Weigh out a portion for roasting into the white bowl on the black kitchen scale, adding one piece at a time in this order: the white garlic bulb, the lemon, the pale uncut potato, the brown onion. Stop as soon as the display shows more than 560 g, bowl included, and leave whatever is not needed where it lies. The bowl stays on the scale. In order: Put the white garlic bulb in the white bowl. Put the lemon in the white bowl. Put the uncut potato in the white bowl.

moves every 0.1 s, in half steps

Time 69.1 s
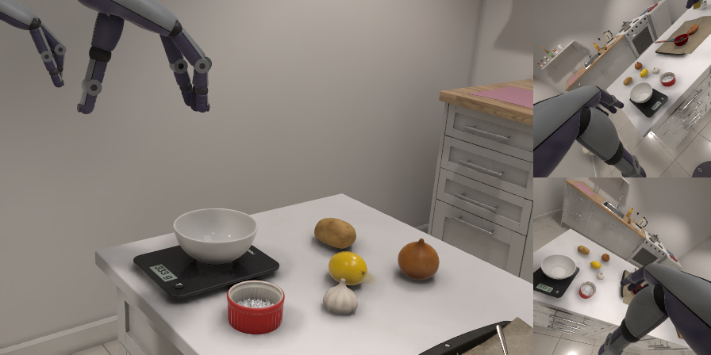C520 R461545447500600500592500538106t516488636i528615637m505616638r482616634 L400555516500600500407500462106t517512636i528385637m505384638r482384634

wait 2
Rr501490502
Rr504459498
Rr506431479
Rr505433459
Rr503461465
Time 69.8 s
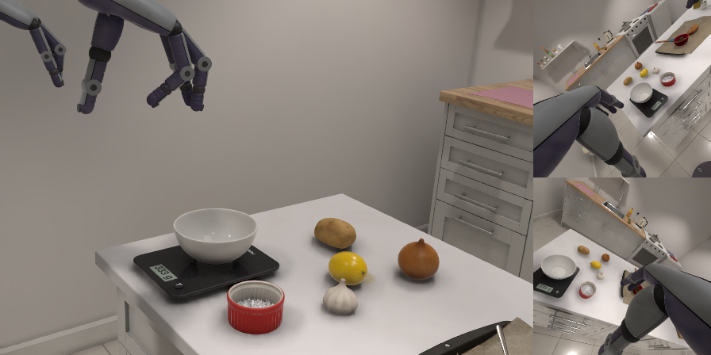C520 R461545447500600500592500538106t516488636i528615637m505616638r488547616 L400555516500600500407500462106t517512636i528385637m505384638r482384634

Rr501484475
Rr500495488
Rr500497492
R507506505t500506501i499494501m500494500
R519516512t500511501i499489501m500488500
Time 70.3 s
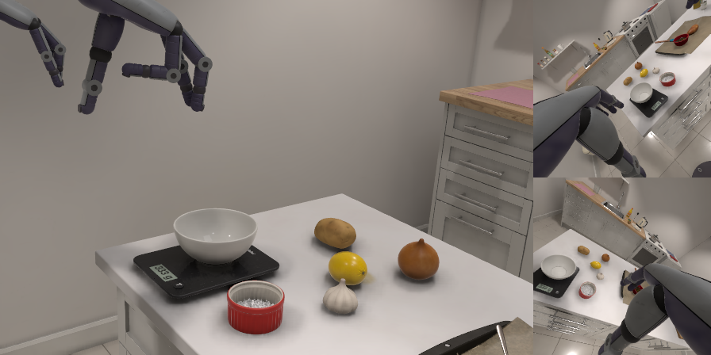C520 R461546448500600500592500538106t517489636i528613638m505614638r489531589 L400555516500600500407500462106t517512636i528385637m505384638r482384634

R534530524t500512501i499488500m500488500
R549544534500498500500t500510500i499490499m500489500
R560552539500498502500t500508501i500498500m500497500r500499499
R566556542500498502500t500501500i500499500m500498500r500499500
R569560544t500504500i500497500m500498500
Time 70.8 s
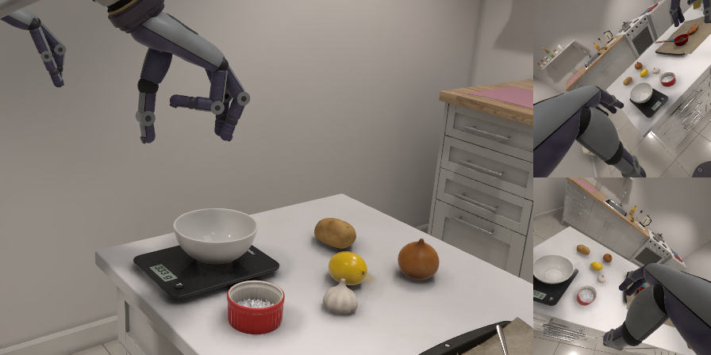C520 R475558457498600499592502540081t517504637i527601638m506601638r489530588 L400555516500600500407500462106t517512636i528385637m505384638r482384634

R569562544498498500500t500513500i499491500m500492499r500500496
R567562546498498502500t500501500i500499500m500498500r500501500
R567560546500498502500t500496499m500501500
R569560546500496500500
R567562544500496500500
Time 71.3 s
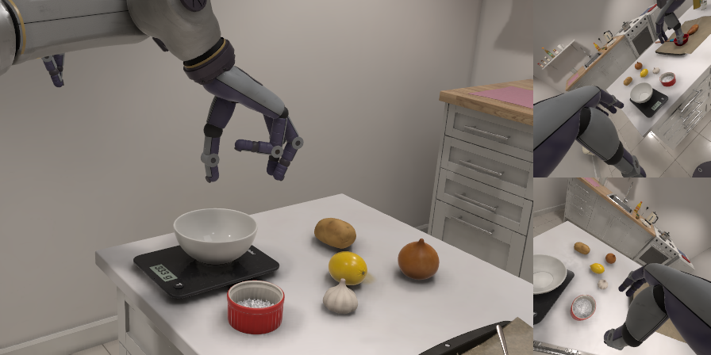C520 R493575470496600498591505542077t517505637i527598638m505598638r489531588 L400555516500600501407500462106t517512636i528385637m505384638r482384634

R567562546500498502500t500499500
R566562544500498502500
R567564544498498500500
R566562544498498500500
R565564546
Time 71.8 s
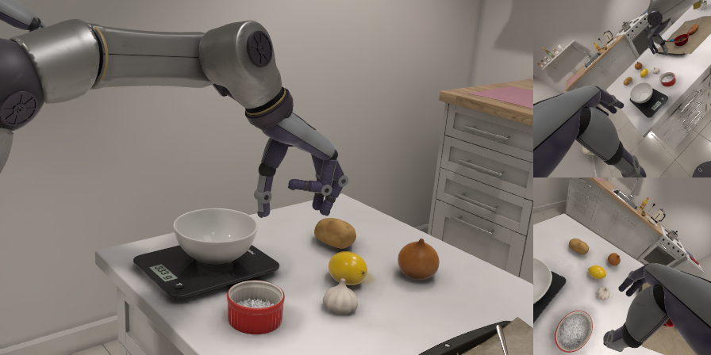C520 R511592482493600496589508544078t517504637i527599638m506599638r489531588 L400555516500600501407500462106t517512636i528385637m506384638r482384634

R566566542500498500500
R562566541500498500500
R560568539500498500500
R552564534
R543556529500500500500
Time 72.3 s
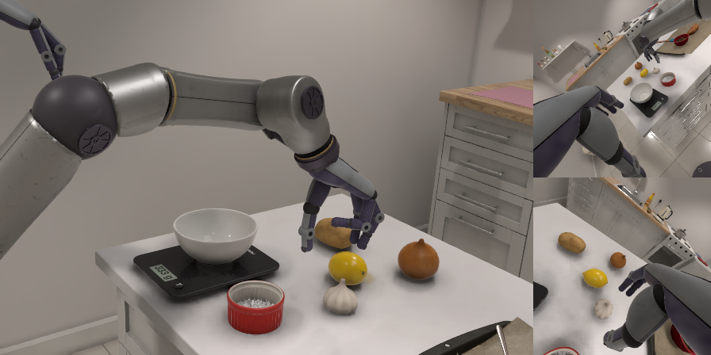C520 R528611493492600496589509545078t517504637i527599638m506599638r489531588 L400555516500600501407500462106t517512636i528385637m506384638r482384634

R528546519
R517536510
R507520505
R502508502
hold
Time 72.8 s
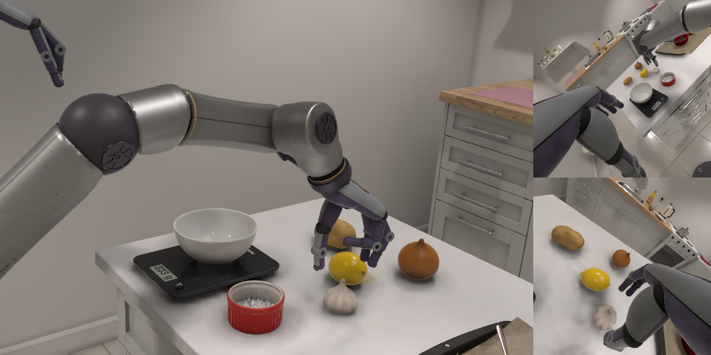C520 R532619496492600496589509545078t517504637i527599638m505599638r489531588 L400555516500600500407500462106t517512636i528385637m505384638r482384634

hold
R500514500
R498530500t500504500i500498500m500497500
R498544500t500506500i500496500m500495500
R498552500502500500500i500495500m500495500
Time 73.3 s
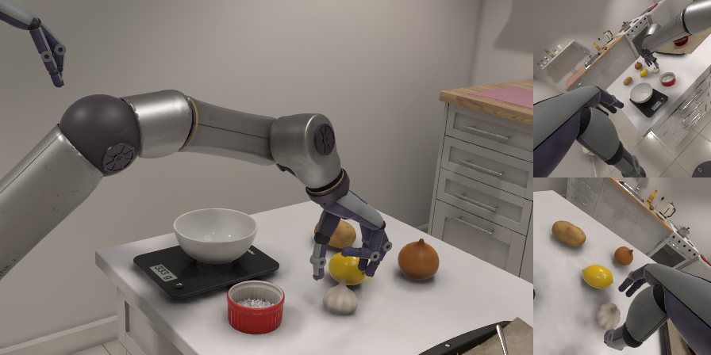C520 R532624496492600496589509545073t517507637i527597638m505596638r489531588 L400555516500600500407500462106t517512636i528385637m506384638r482384634

R498552498i500496500m500496500
R496542498t500504500i500498500r500500499
R498530500t500501500i500499500r500500501
R498522500i500499500
R498512500r500500501
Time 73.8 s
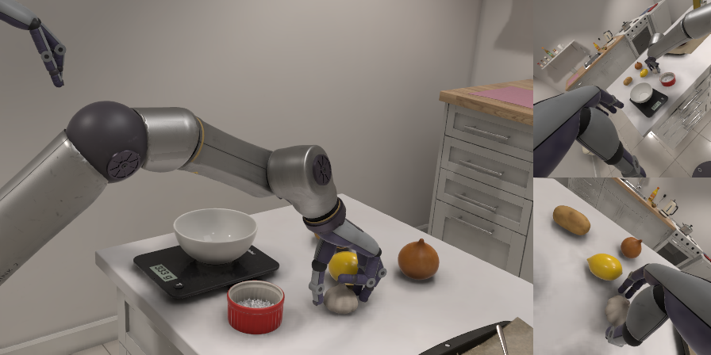C520 R531635496492600497589509545065t517511637i526593638m505592638r489531588 L400555516500600500407500462106t517512636i528385637m505384638r482384634

hold
hold
Rt500503500i500497500m500497500
Rt500505500i500495500m500495500
Rt500505500m500495500
Rt500505500i500495500m500495500
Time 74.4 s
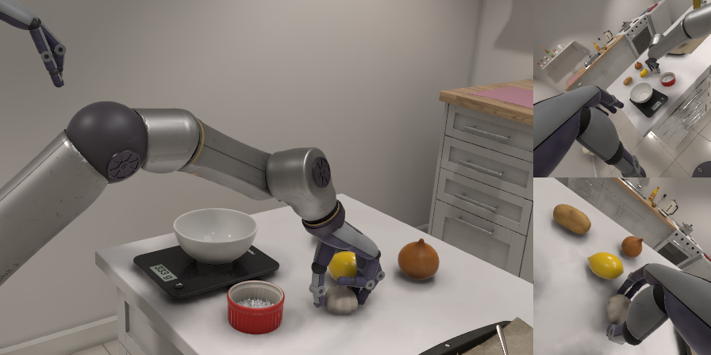C520 R531635496492600497589509545056t517515637i526588638m506588638r489531589 L400555516500600500407500462106t517512636i528385637m505384638r482384634

Rt500504500i500495500m500495500
Rt500504500i500495500m500495500
Rt500499500i499495500m500500499
Ri499495500m500501500
Ri500498500
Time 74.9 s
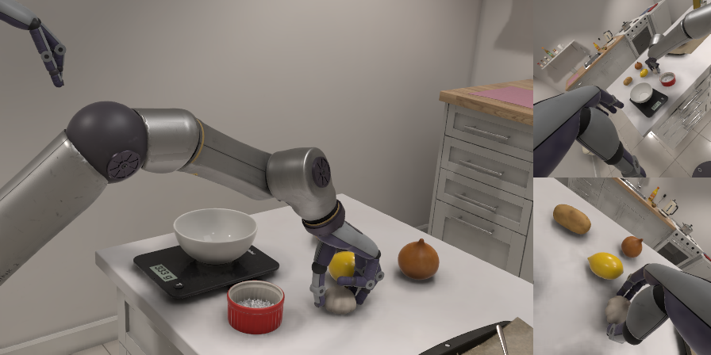C520 R531635496492600497589509545052t517515637i525581638m506586638r489531589 L400555516500600500407500462106t517512636i528385637m506384638r482384634

Rt500506500m500497500r500500499
Rt500512499i500497499m500494499r500498495
Rt501515498i500494499m500492498
Rr500499495
Rt501514498i499492499m500492498r500499495
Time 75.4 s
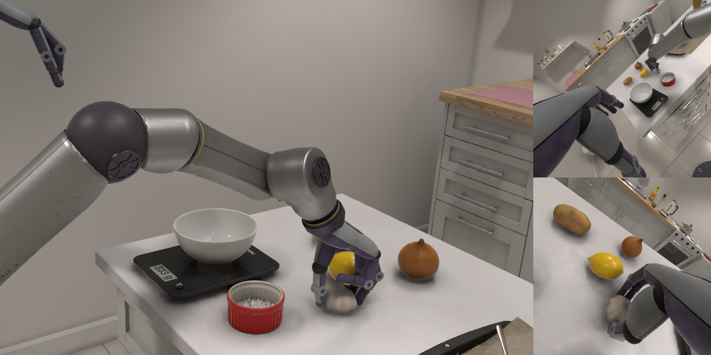C520 R531635496492600497589509545048t517519637i525581638m506584638r489529583 L400555516500600500407500462106t517512636i528385637m505384638r482384634

Rr500499495
Rr500499495
Rr500499495
R500498500r500499495
R498482502r500499495
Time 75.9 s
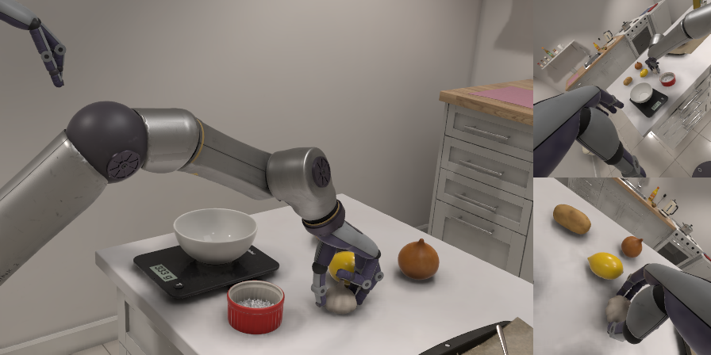C520 R531635496492600497589509545048t517518637i525581638m505584638r489527575 L400555516500600500407500462106t517512636i528385637m506384638r482384634

R493462505
R476444515500500498500r500500497
R459434526500498496500
R441432538502496496500
R431444544503494494500
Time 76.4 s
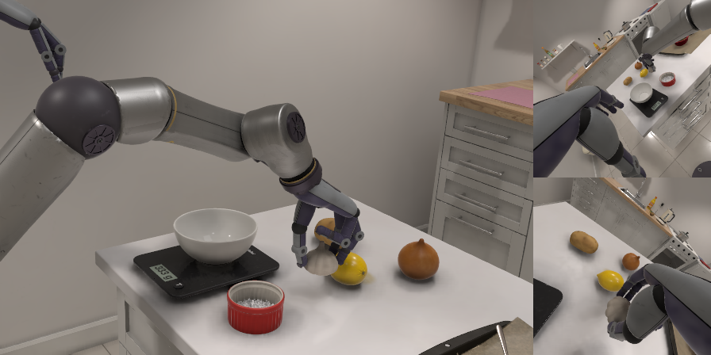C520 R521619503495600498588505547047t517519637i525580638m506584638r489527571 L400555516500600500407500462106t517512636i528385637m506384638r482384634

R420452547503494492500
R418462547505494494500
R416470551505494494500
R414474553505492493500
R412478552505492493500
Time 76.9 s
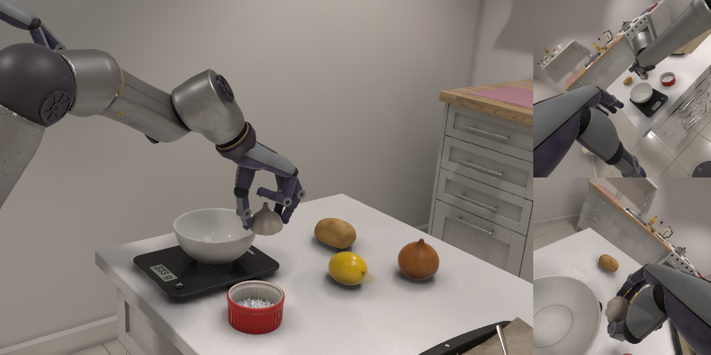C520 R498609516503600501585496553047t517519637i525580638m505584638r489527571 L400555516500600500407500462106t517512636i528385637m505384638r482384634

R416484549505494494500
R424492546502496496500
R435496539502498498500
R452502529502498500500
R472506517
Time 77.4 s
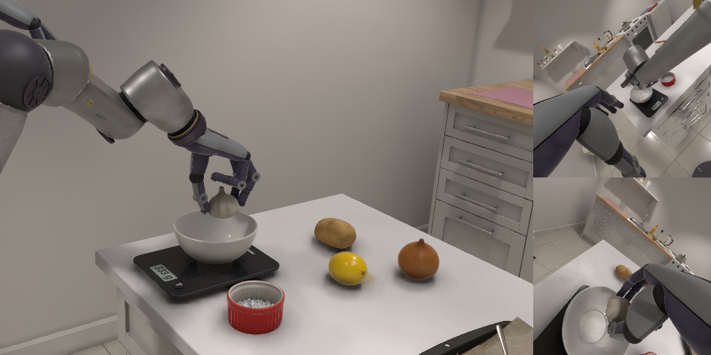C520 R480608526506600504583493555047t517519637i525580638m505584638r489527571 L400555516500600500407500462106t517512636i528385637m506384638r482384634

R487506509
R496502502
hold
hold
R500516500
R498532500
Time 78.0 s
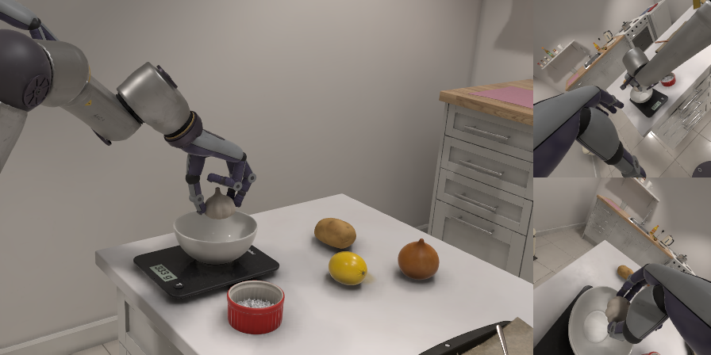C520 R479609527506600504583493555047t517519637i525580638m505584638r489527571 L400555516500600500407500462106t517512636i528385637m505384638r482384634

R500546498
R500552498
R498550500
R498542500
R500536500
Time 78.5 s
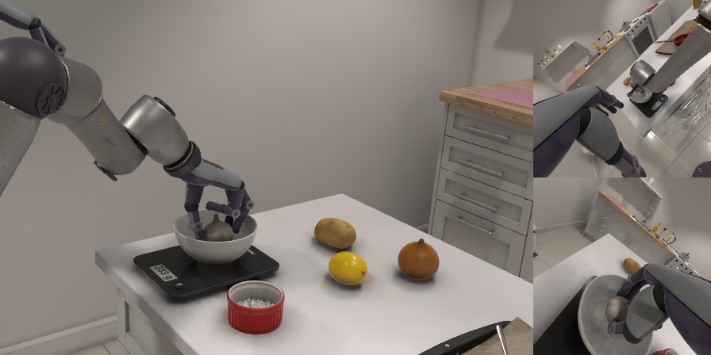C520 R479622527506600504583493555047t517519637i525580638m505584638r489527571 L400555516500600500407500462106t517512636i528385637m506384638r482384634

R500530500
R500520500
R500514500
hold
R500502500
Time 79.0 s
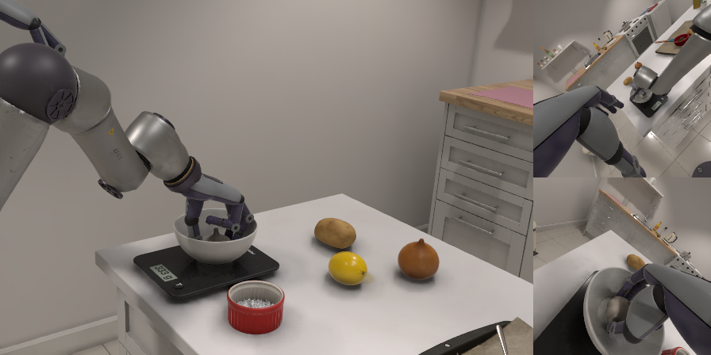C520 R479628527506600504583493555047t517519637i525580638m506584638r489527571 L400555516500600500407500462106t517512636i528385637m506384638r482384634

hold
hold
Rt500511499i500495499m500494499
Rt500504500i500498500m500498500
Rt500499500i500501500m500501500
Rt500499500i500502500m500501500
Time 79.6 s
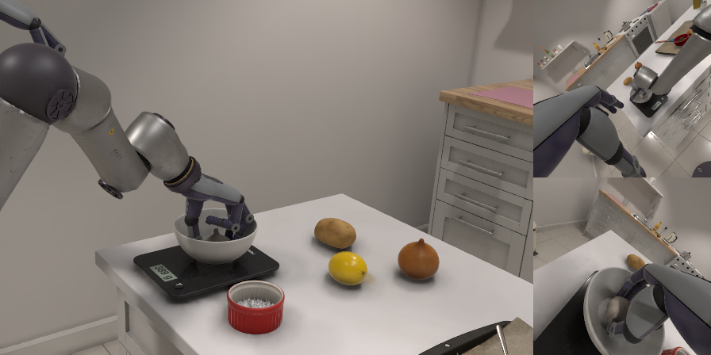C520 R479628527506600504583493555049t517517637i525581638m506585638r489527571 L400555516500600500407500462106t517512636i528385637m505384638r482384634

Rt500498500i500502500m500502500
Rt500498500i500502500m500502500
Ri500502500m500502500
Ri500503500m500501500r500500503
R500498500t500500499i500503500r500500504
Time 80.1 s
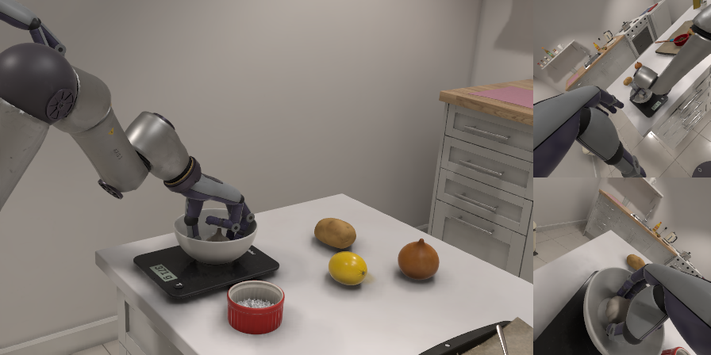C520 R479628527506600504583493555054t517515637i526585638m505587638r489527573 L400555516500600500407500462106t517512636i528385637m505384638r482384634

R500486500t500501500m500499500r500501509
R500470500r500502510
R500450500r500502510
R500436498r500502507
R498428498r500502505
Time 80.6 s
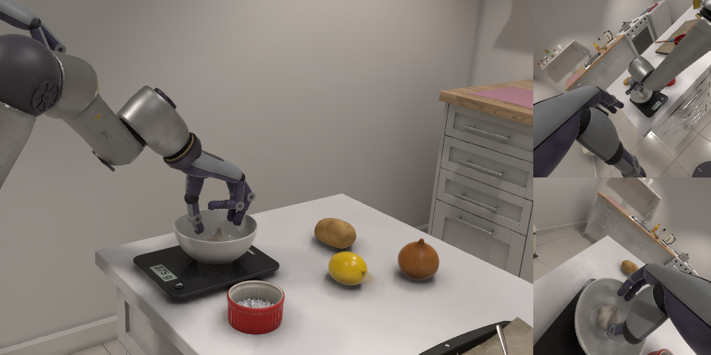C520 R479615526506600504583493555053t517516637i526586638m505586638r489530586 L400555516500600500407500462106t517512636i528385637m505384638r482384634

R496426500
R496442500
R498462498
R500482500
hold
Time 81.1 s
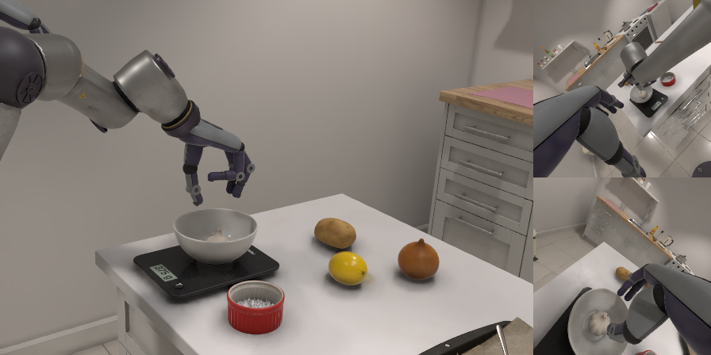C520 R478604526506600504583493555053t517516637i526586638m506586638r489531588 L400555516500600500407500462106t517512636i528385637m505384638r482384634

R500500500
hold
R502500498t500498500i500503500m500503500
R516502498t500492500i501508500m500508500
R537502496t500487500i501513500m500513500
R563502491498498498500
R584504487494498495500
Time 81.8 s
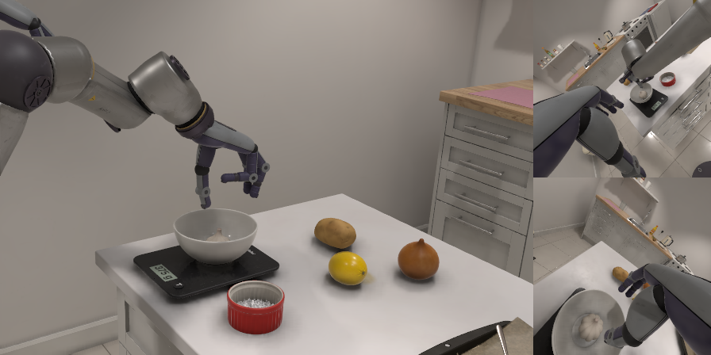C520 R486604525506600503583493556076t517505637i527598638m505598638r489531588 L400555516500600500407500462106t517512636i528385637m506384638r482384634

R594506487495496493500
R598508487495496493500
R602510485495496493500
R600512487493496493500
R598516487493498493500
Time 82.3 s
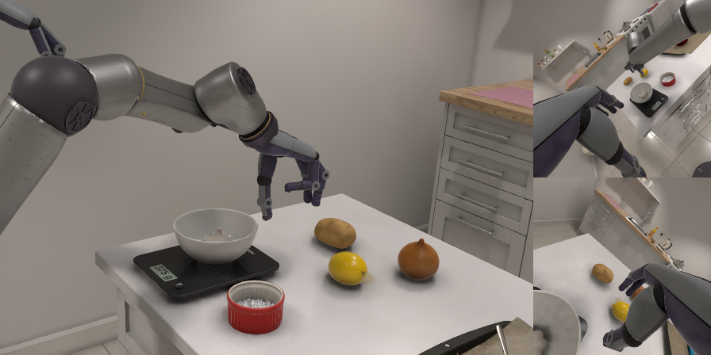C520 R513607522511599498580492559080t517503637i527600638m506600638r489531588 L400555516500600501407500462106t517512636i528385637m506384638r482384634

R596522487495498493500
R584526487
R568528490498498496500
R543528495
R523524497
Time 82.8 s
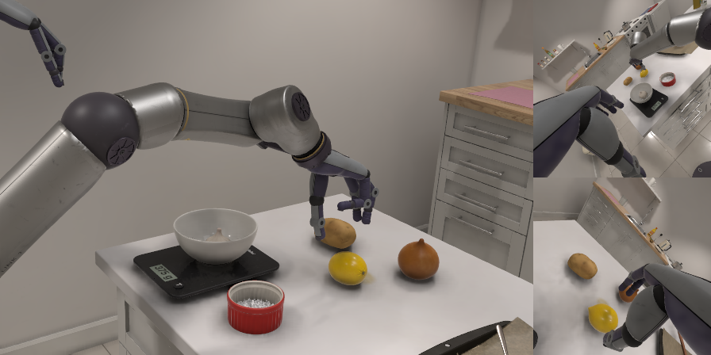C520 R533614519514599495579491561080t517503637i527600638m506600638r489531588 L400555516500600500407500462106t517512636i528385637m506384638r482384634

R510514499
hold
hold
hold
R500514500
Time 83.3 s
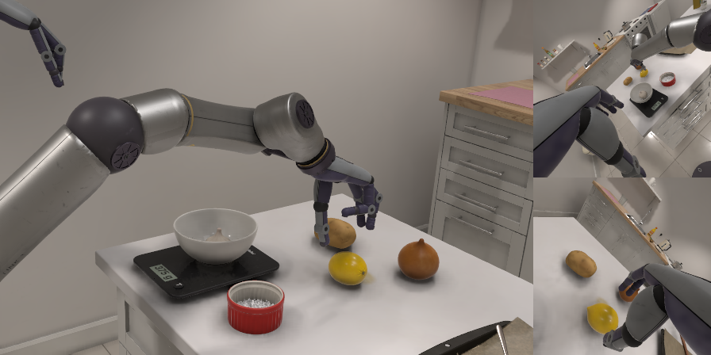C520 R535616519515599495579491561080t517503637i527600638m506600638r489531588 L400555516500600500407500462106t517512636i528385637m506384638r482384634

R504532498t500502500i500499500m500497500
R506550499t500504500i500496500m500495500
R506556499t500504500m500495500
R506554499t500504500i500496500
R504544498t500501500i500501500
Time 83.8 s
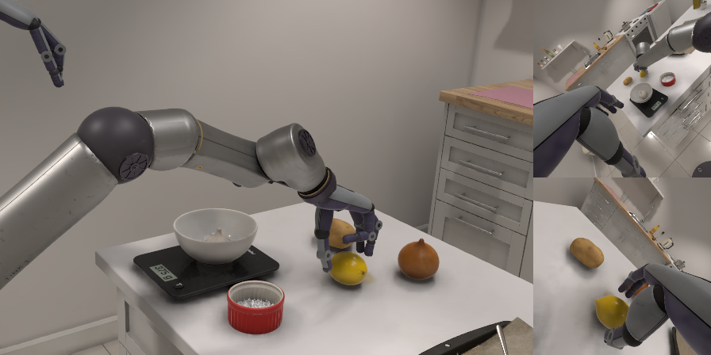C520 R536629519515599495579491561071t517508637i527595638m506594638r489531588 L400555516500600500407500462106t517512636i528385637m505384638r482384634

R504534498t500505500i500498500m500497499r500499498
R502524498t499500500i500501500m500499500r500500501
R500512500t500505500i500497500m500497500r500500499
Rt500499500i500498500m500501500r500500501
R500500500
Rt500502500i500499500m500497500r500500501
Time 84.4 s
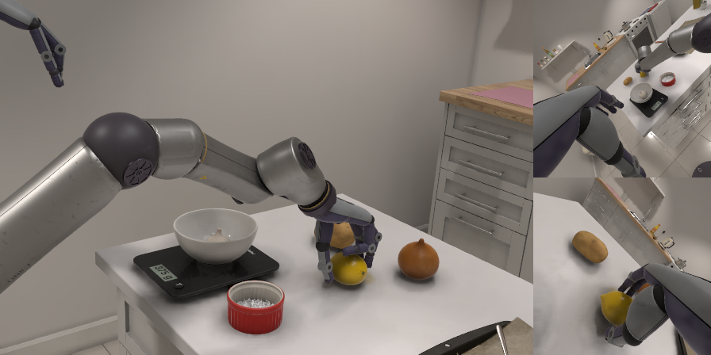C520 R536633518515599495579491561067t517510637i526594638m506593638r489530588 L400555516500600500407500462106t517512636i528385637m506384638r482384634

Rt500504500i500496500m500495500
Rm500495500
Rt500504500i500496500m500495500
Rt500504500i500495500m500495500
Rt500504500m500495500
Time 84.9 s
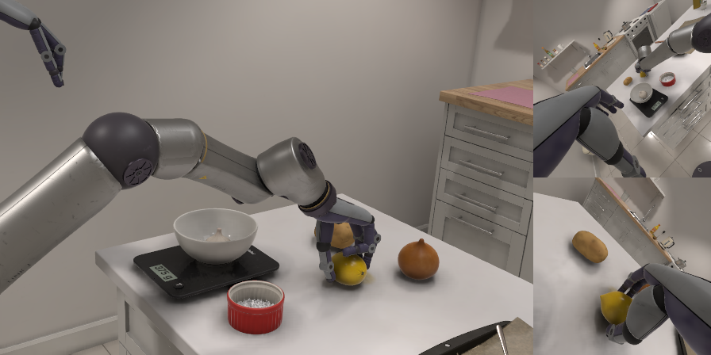C520 R537633518515599495579491561056t517515637i526588638m505586638r489530588 L400555516500600500407500462106t517512636i528385637m505384638r482384634

Rt500504500i500495500m500499500
Rt500499500i499495500m500501500
Ri499494500
Rt500504499i500498499m500497499
Rt500511499i500498499m500495499r500499496
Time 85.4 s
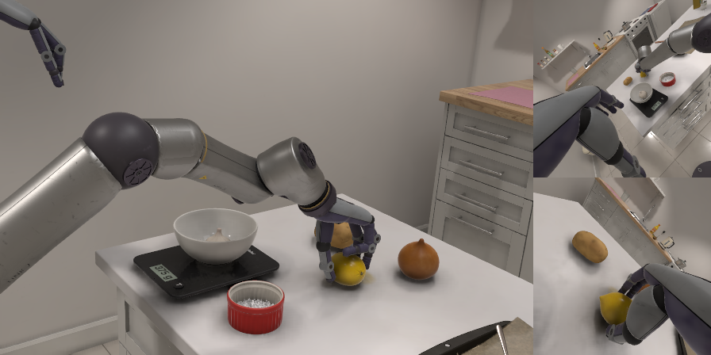C520 R536633518515599495579491561053t517514637i525583638m505585638r489530588 L400555516500600500407500462106t517512636i528385637m506384638r482384634

Rt501516498i500496499m500493498r500498495
Ri500494499r500499495
Ri499492499m500492498r500499495
Rr500499495
Rr500499495
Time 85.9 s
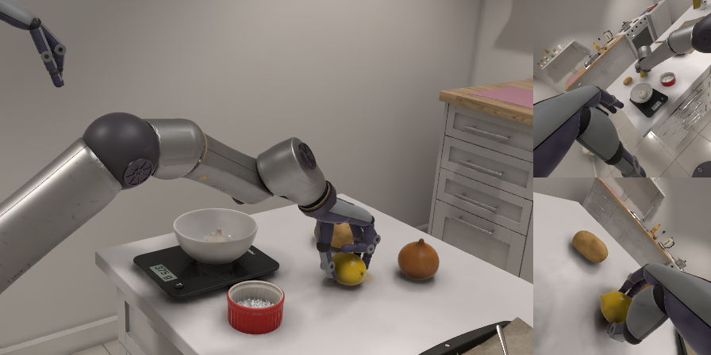C520 R537633518515599495579491561049t517518637i525583638m506584637r489529580 L400555516500600500407500462106t517512636i528385637m506384638r482384634

Rr500499495
R500496500t500513498r500499495
R498482500r500499495
R494464501
R479444504498502502500r500500497
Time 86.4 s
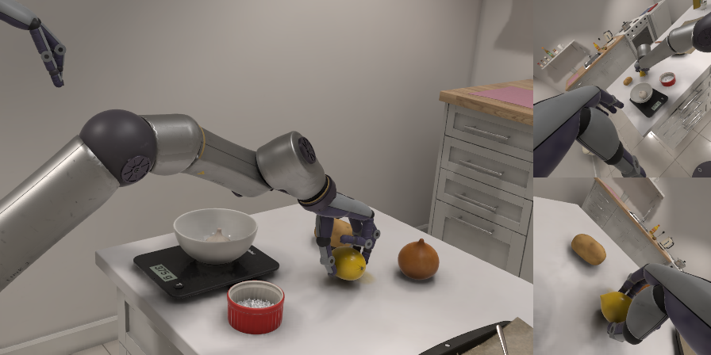C520 R536630518515599495579491561048t517518637i525583638m505583637r489527573 L400555516500600500407500462106t517512636i528385637m506384638r482384634

R463430506
R445426508499502506500
R433436508499502510500
R422446511499504512500
R416454511498504514500
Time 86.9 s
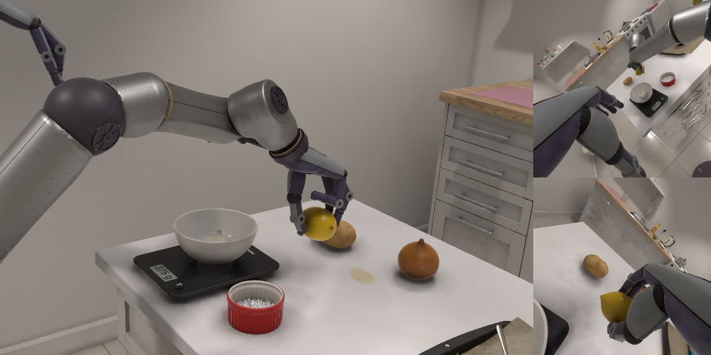C520 R520612520509599494581497559048t517518637i525583638m505583637r489527571 L400555516500600500407500462106t517512636i528385637m505384638r482384634

R414462510498504514500
R410468510498504514500
R408474512498504516500
R408480514498504516500
R406488513498504514500
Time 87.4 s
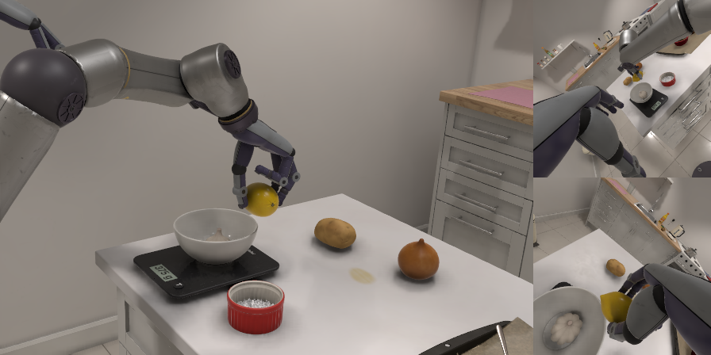C520 R495604523495600492582508556048t517518637i525583638m506583637r489527571 L400555516500600500407500462106t517512636i528385637m506384638r482384634

R410494512499504512500
R420502509499502510500
R433508508
R455514505500500504500
R475518503
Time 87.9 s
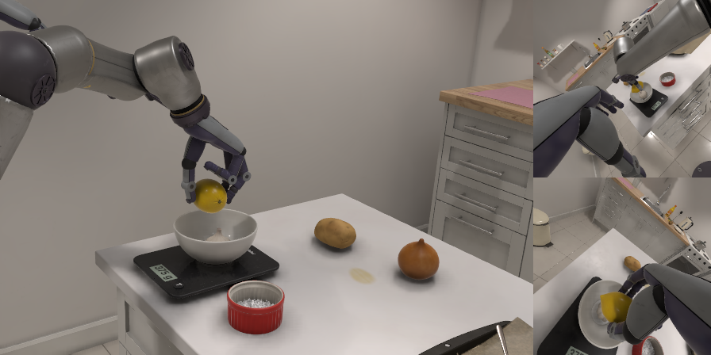C520 R474605525489599492583514554048t517518637i525583638m505583637r489527571 L400555516500600500407500462106t517512636i528385637m505384638r482384634

R490512501
hold
hold
hold
hold
R505510494
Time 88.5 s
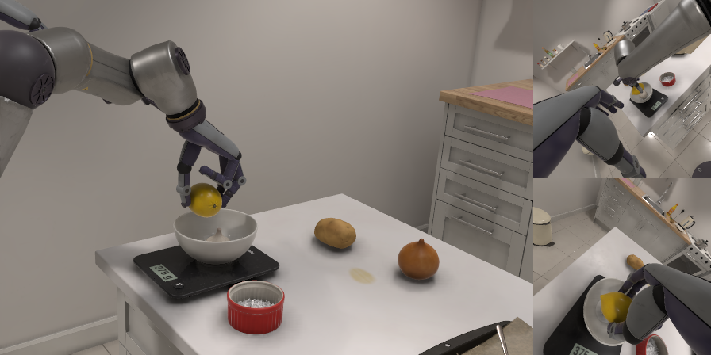C520 R473607525488599492583515555048t517518637i525583638m506583637r489527571 L400555516500600500407500462106t517512636i528385637m505384638r482384634

R507522489502500498500
R507530491
R503534494
R502532496
R500526498
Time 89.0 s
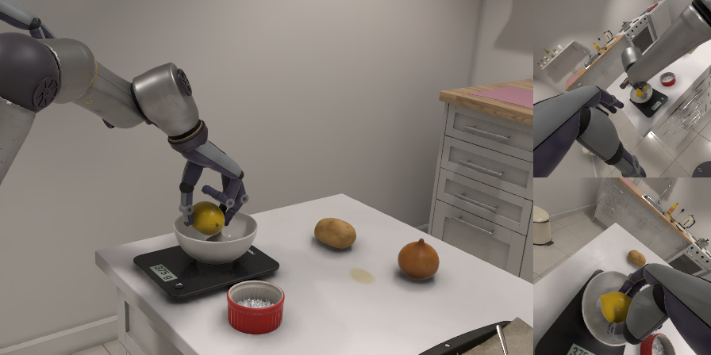C520 R475615523489599493583513555048t517518637i525583638m506583637r489527571 L400555516500600500407500462106t517512636i528385637m506384638r482384634

R500518500
R500512500
R500506500
hold
hold
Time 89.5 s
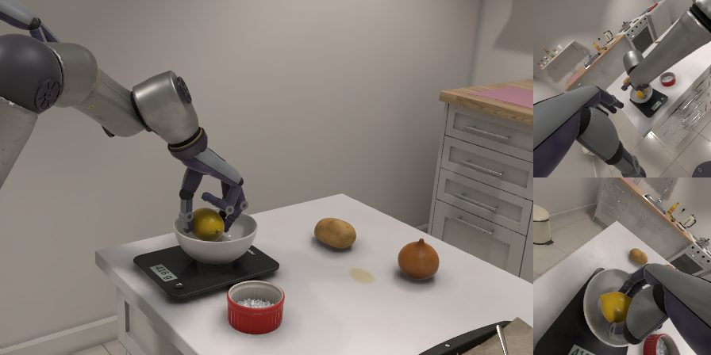C520 R475617523489599493583513555048t517518637i525583638m506583637r489527571 L400555516500600500407500462106t517512636i528385637m506384638r482384634

Rt500509499i500495499m500495499r500500499
Rt500503500i500498500m500498500
Rt500499500i500501500m500501500r500500501
Rt500499500i500501500m500501500r500500501
Rt500499500i500502500m500502500
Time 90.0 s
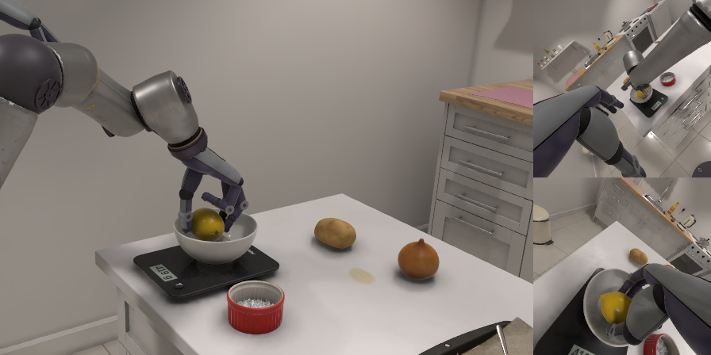C520 R475617523489599493583513555053t517516637i525584638m505585638r489527571 L400555516500600500407500462106t517512636i528385637m505384638r482384634

Rt500498500i500502500m500502500
Rt500497500i500504500m500504500
Rt500497500
Rt500497500
hold
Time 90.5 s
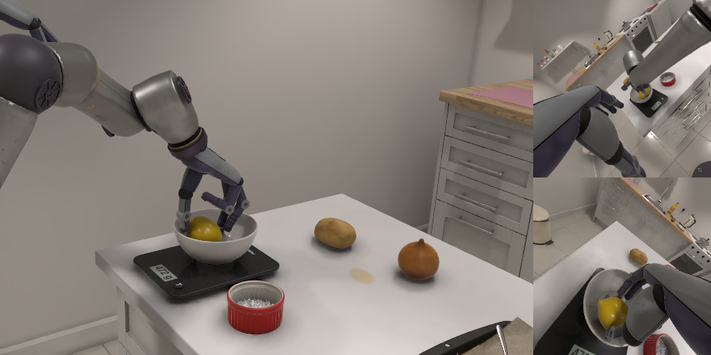C520 R475617523489599493583513555061t517511637i526588638m505589638r489527571 L400555516500600500407500462106t517512636i528385637m505384638r482384634

Rt500500499i500501500r500500501
R500488500t500502500r500500502
R502472500i500501500
R502454500r500501507
R502442502i500501500r500502510
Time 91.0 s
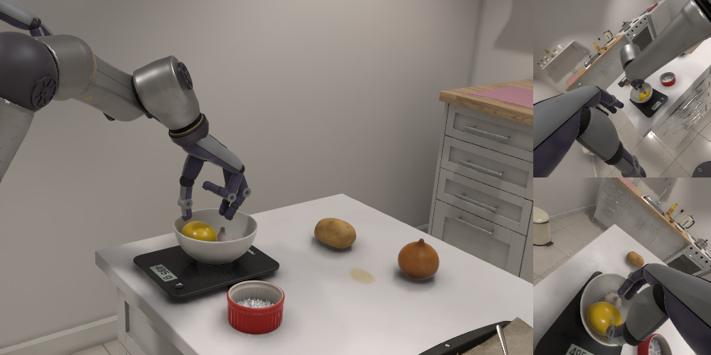C520 R475610523489599493583513555060t517513637i526589638m505589638r489528577 L400555516500600500407500462106t517512636i528385637m505384638r482384634

R504432502m500501500r500502510
R506434503r500502508
R504448502r500502505
R504464504r500501503
R502484502r500501502
